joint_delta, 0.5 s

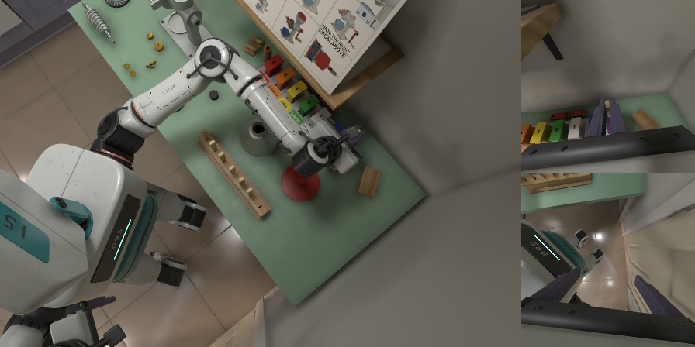R joints -11 141 64 108 154 -103 22, 250 -170 328, 0 0 -100, 64 -77 0, 128. L joints 125 43 -122 85 65 -87 93, 623 452 203, 43 64 -64, 83 -56 -1, 9. Torso joints 291. Camera 472 70 1063, -7 22 -97, 95 31 0

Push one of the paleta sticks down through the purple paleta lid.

L490503499507493504511497
